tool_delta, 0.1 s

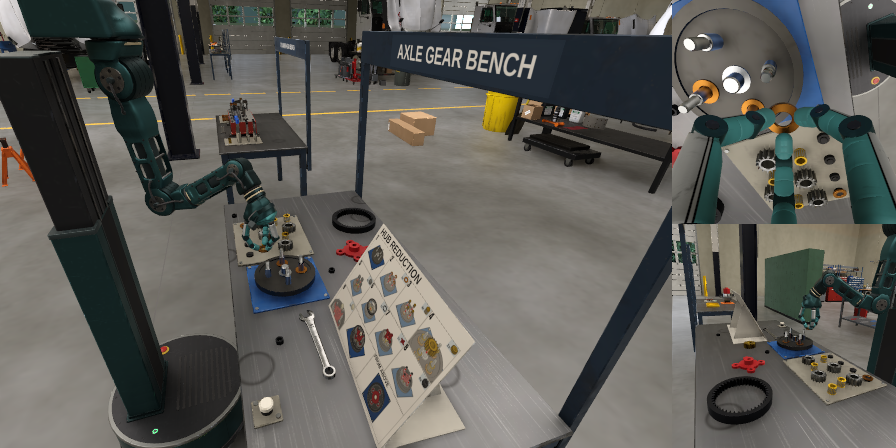R -215 586 916, 0 100 1, -84 -1 54, 22, tips 0 -19 151, 18 10 151, -16 9 151. Base. Camera 708, 1 49 87, 100 -2 0

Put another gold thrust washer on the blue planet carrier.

R525466499501501516485t500510495i487492493m513492493
